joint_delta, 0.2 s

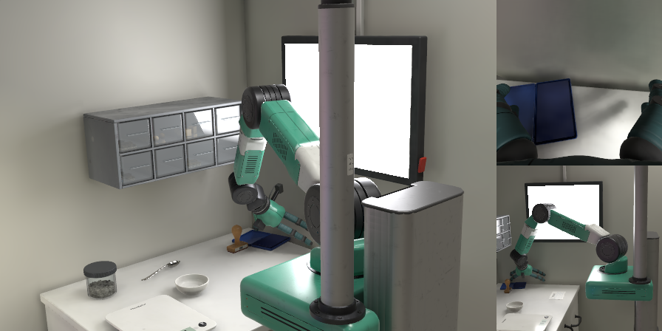R joints 20 62 88 -81 40 -136, 593 -358 901, 7 -70 -71, -99 -11 0, 126, tips 18 -100 127, 18 101 129, -18 101 129, -18 -101 129. Torso joints 879. Camera -680 848 1530, 74 -62 -23, -65 -76 -4

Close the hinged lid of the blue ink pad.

R500500499497499504500t500499499i500501499m500501499r500499499
